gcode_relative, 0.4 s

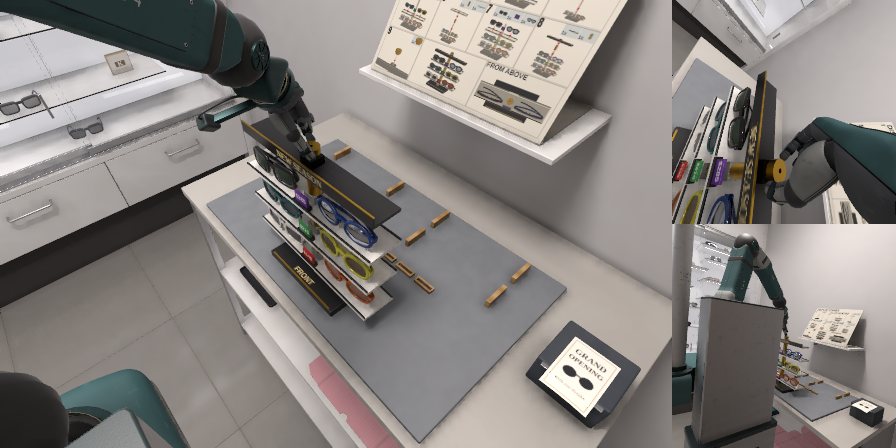R 253 -477 341, -26 -28 -92, 77 -64 -2, 21, tips 15 22 124, 15 73 125, 6 43 74. Base. Camera -196 -159 712, 54 -44 -71, -66 -75 -3

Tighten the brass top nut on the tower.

G91 G1 X0.0 Y2.6 Z-2.0 A-14.1 B17.6 C19.0 S14.6
M100 (thumb) 0.1 -0.2 0.1
M100 (index) 0.1 -1.7 0.2
